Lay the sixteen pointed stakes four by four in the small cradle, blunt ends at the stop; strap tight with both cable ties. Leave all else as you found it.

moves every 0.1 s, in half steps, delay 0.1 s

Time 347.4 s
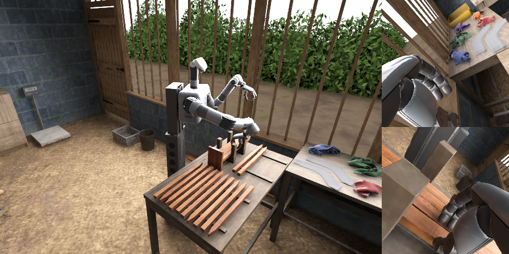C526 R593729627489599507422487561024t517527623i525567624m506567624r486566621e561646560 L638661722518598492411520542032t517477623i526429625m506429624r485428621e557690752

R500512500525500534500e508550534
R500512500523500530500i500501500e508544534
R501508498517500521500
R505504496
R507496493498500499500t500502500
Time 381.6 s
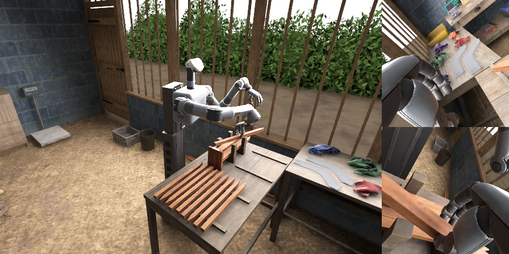C526 R595697617500600500443500582019t517530623i525565624m506565623r486564620e539627552 L641661690516598488422520560032t517477623i526429625m506429624r485428621e569690735

R478540572498454499500e544528556
R482570545498472499500e527538542
R491590518500488500500e515544527
R498578503e509538518
R498556499e505528511
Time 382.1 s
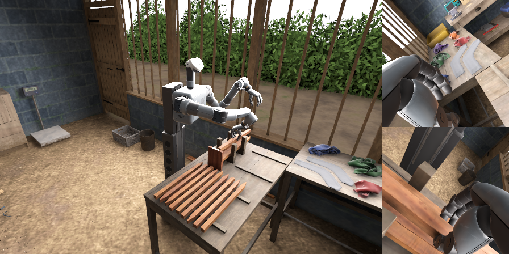C526 R591714630500600500422500562019t517530623i525565624m506565623r486564620e549635566 L641661690516598488422520560032t517477623i526429625m506429624r485428621e568690735

R498526499r500495499
R497506501
hold
hold
hold
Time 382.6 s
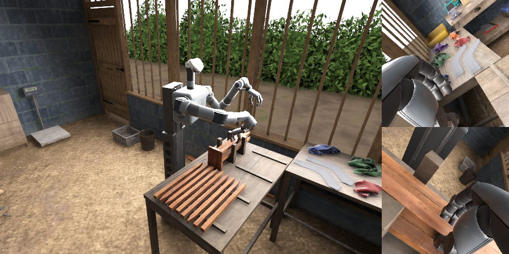C526 R591719630500600500422500563019t517530623i525565624m506565624r486565621e549639567 L641661690516598488422520560032t517477623i526429625m506429624r485428621e569690735

hold
R493500507501498498500
R488502514502498497500
R485508512
R487510506
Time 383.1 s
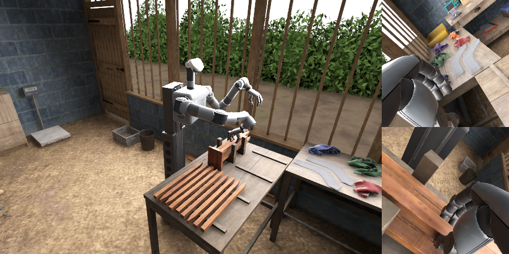C526 R590720632501600501422501562019t517530623i525565624m506565624r486565621e549639567 L641661690516598488422520560032t517477623i526429625m506429624r485428621e569690735

hold
R498502499
hold
hold
R497498501t502524491i499485495m500494497r500495498
R497498501502500501500t501508498i500495499m500498499r500498500
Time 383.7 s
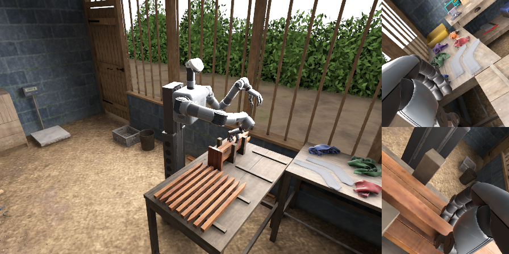C526 R589721632501600501422501562019t517530623i525565624m506565624r486565621e549640566 L641661690516598488422520560032t517477623i526429625m506429624r485428621e569690735

R497500501506500506500t500499500i500501500m500501500r500501500
R497504501511500512500t500499500m500501500r500502500
R499506502517500521500t500499500i500502500m500502500r500502500
R500508500521498526500t500499500i500503500m500503500r500503500
R500510500523498530500t500498499i500503500m500503500r500504500
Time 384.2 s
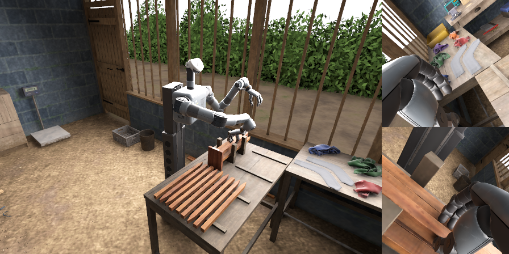C526 R588722633492599509422488562024t517526623i525567624m506567624r486566621e549645568 L641661690516598488422520560032t517477623i526429625m506429624r485428621e569690735

R500514500524500533500t500497500m500501500e509546547
R497516501522500529500t500496500e509540547
R497518501517500521500
R501510498t501500500
R505498496498500499500t501502500
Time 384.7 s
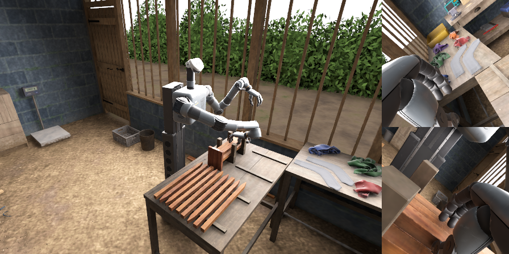C526 R588724633468590528429457555032t516521623i526570624m506569624r485570621e550655578 L641661690516598488422520560032t517477623i526429625m506429624r485428621e568690735

R504474498489500491500t501503500
R500448500483502482500t500502500
R497420501476506472500t500500501m500501500r500501500e489414430
R499398494469508467500m500502501e486392435
R511400473468518469500i500501500e479394442
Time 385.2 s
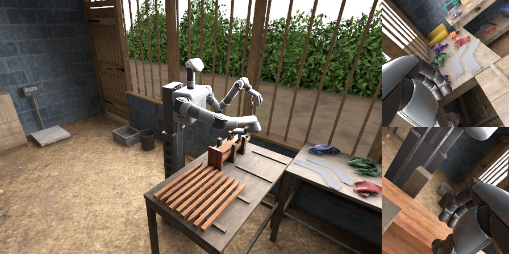C526 R589714632480596518425473561030t517523623i526570624m506569624r485570621e549645569 L641661690516598488422520560032t517477623i526429625m506429624r485428621e568690735

R523418448475528473500e466412446
R524454422486544486500
R519484404495558497500
R506500401502564501500
R494502409503564499500e422482433
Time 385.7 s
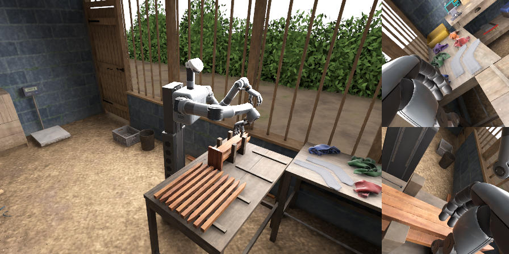C526 R594697616500600499448501586032t517523624i526571624m506571624r485571621e538626552 L641661690516598488422520560032t517477623i526429625m506429624r485428621e569691735

R486500416500566500500e418472443
R486498421500566500500
R487498419500566500500
R486500416500566500500
R485500415500564500500e416472475
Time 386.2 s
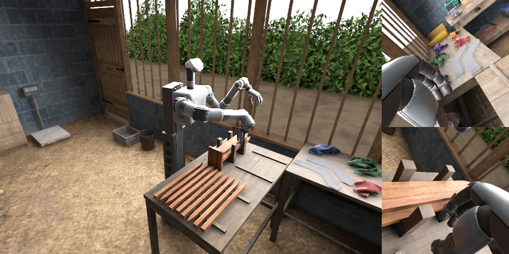C526 R592697592500600500509500600032t517523624i526571624m506571624r485571621e516621537 L641661690516598488422520560032t517477623i526429625m506429624r485428621e569690735

R480500415501564498500e420470483
R475498416501566498500
R467498413500566500500
R460500408500564500500
R455500405500564500500
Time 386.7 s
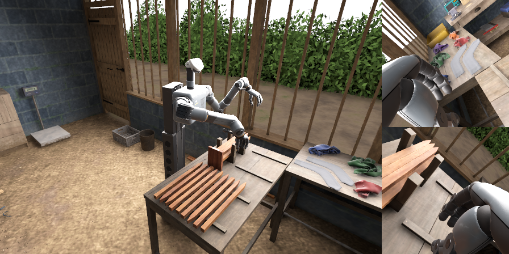C526 R586697569500600500566500575032t517523624i526571624m506571624r485571621e492614532 L641661690516598488422520560032t517477623i526429625m506429624r485428621e568690735

R451498404500566500500
R450498406500566500500
R450500406500566500500
R449502403500566500500
R449504401500566500500
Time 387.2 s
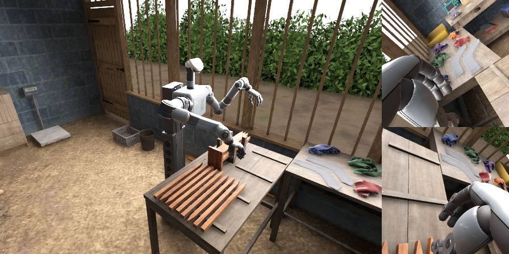C526 R573697543500600500598500522032t517523624i526571624m506571624r485571621e468613534 L641661690516598488422520560032t517477623i526429625m506429624r485428621e568690735

R452510400500564500500
R457524396500560500500
R463542393500558500500
R474560398500548500500
R483574404500538500500
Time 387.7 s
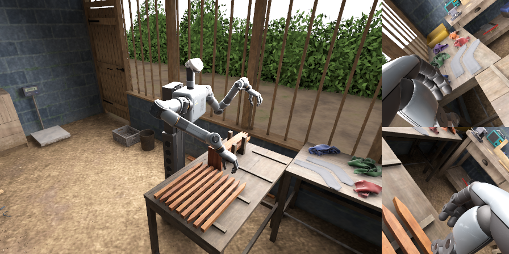C526 R560702514500600500593500464032t517523624i526571624m506571624r485571621e458614537 L641661690516598488422520560032t517477623i526429625m506429624r485428621e568690735

R486584409499532502500e552522477
R491588417499528502500
R496588435498522499500
R495592453500516500500
R498576474500508500500
